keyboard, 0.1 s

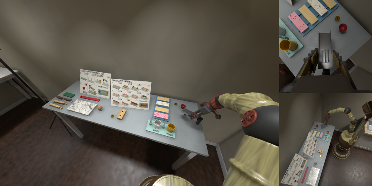R 463 676 466, -19 95 27, 82 0 57, 51. Camera 808, 0 67 74, 100 0 0

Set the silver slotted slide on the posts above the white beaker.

> a12 r7 e6 x9
